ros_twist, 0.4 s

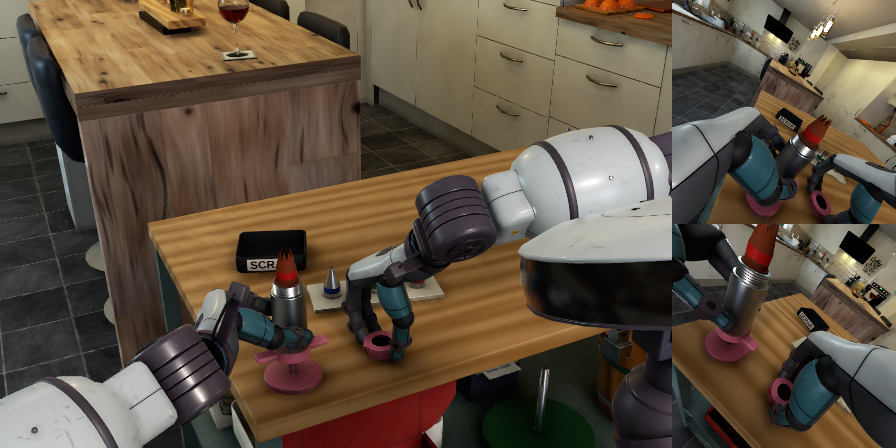R 698 -32 22, 0 0 -100, 96 27 0, 43, tips 21 23 153, 30 86 155, 5 86 155. L 695 107 84, 22 -86 -47, -97 -25 0, 39, tips 21 -26 153, 30 -85 155, 5 -85 154. Camera -120 368 647, 83 -34 -44, -39 -92 -3

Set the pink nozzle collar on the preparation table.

right_twist: {linear: {x: 0.000, y: 0.000, z: 0.000}, angular: {x: 0.00, y: 0.00, z: 0.00}}
right_gripper: {position: 0.045}
right_thumb: {thumb_x: 0.000, thumb_y: -0.019, thumb_z: 0.001}
right_index: {index_x: 0.002, index_y: 0.014, index_z: 0.002}
right_middle: {middle_x: -0.001, middle_y: 0.008, middle_z: 0.000}
left_twist: {linear: {x: 0.000, y: 0.000, z: 0.000}, angular: {x: 0.00, y: 0.00, z: 0.00}}
left_gripper: {position: 0.024}
left_thumb: {thumb_x: -0.003, thumb_y: 0.000, thumb_z: 0.000}
left_index: {index_x: 0.000, index_y: 0.000, index_z: 0.000}
left_middle: {middle_x: 0.000, middle_y: 0.000, middle_z: 0.000}
